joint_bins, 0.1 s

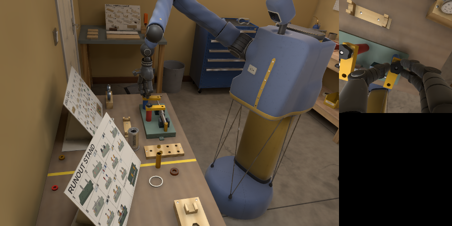R joints 132 43 -137 112 -65 21 -113, 713 -340 136, 0 -1 -100, -11 -99 1, 24, tips 0 -24 176, 15 22 177, -15 24 178. Torso joints 597. Base. Camera 1402 783 845, -52 -67 -53, -82 57 8

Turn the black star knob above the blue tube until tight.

127 130 130 128 126 127 165 15 128 128 128 128 128 128 128 127 128 128 128 128 128
